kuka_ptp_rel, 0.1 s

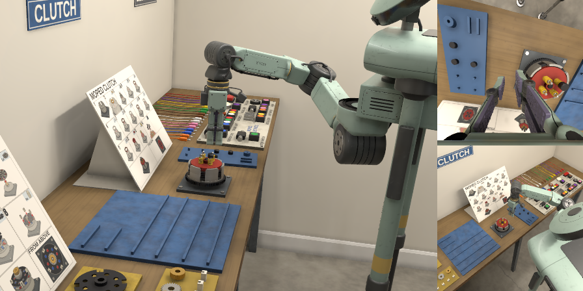R joints 59 103 -70 114 -69 102 -150, 642 4 935, 0 1 -100, -49 87 1, 21. Torso joints 582. Base. Camera -13 1371 1426, 40 -86 -32, -89 -44 6

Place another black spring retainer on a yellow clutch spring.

PTP_REL {A1 1.35, A2 -0.46, A3 -0.96, A4 -0.94, A5 -0.86, A6 -0.40, A7 1.64}
